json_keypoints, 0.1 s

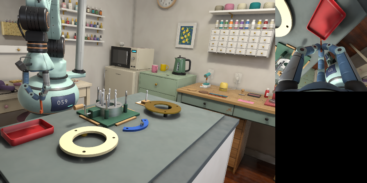R 388 -264 131, 1 0 -100, -99 -10 -1, 4, tips 0 -10 146, 9 5 147, -8 5 146. Base. Camera 1036 -553 334, -59 76 -25, 78 63 7
{"arm": {"points": [387.1, -264.0, 251.4, 399.6, -262.4, 131.4, 376.0, -264.8, 131.3], "thumb": [0.0, -9.7, 146.4], "index": [8.7, 5.3, 146.6], "middle": [-8.2, 5.2, 146.1]}, "base": [0.0, 0.0, 0.000]}

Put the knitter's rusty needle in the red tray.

{"arm": {"points": [384.0, -272.5, 235.4, 394.2, -273.7, 115.4, 374.3, -272.6, 115.3], "thumb": [0.0, -7.2, 145.6], "index": [4.0, 3.3, 144.2], "middle": [-3.6, 3.2, 144.1]}, "base": [-0.1, 0.0, 0.000]}
